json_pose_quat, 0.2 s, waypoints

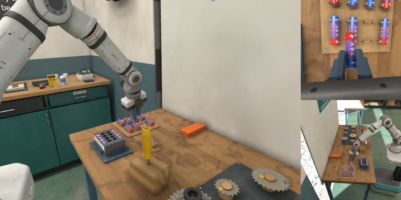R 592 351 101, 15 31 -94, 94 26 24, 17. Camera 320 -433 446, 39 87 -31, 91 -42 -3
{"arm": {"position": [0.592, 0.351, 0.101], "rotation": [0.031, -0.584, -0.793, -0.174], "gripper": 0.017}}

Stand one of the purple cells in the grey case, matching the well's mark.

{"arm": {"position": [0.558, 0.332, 0.114], "rotation": [-0.082, -0.528, -0.829, -0.164], "gripper": 0.000}}
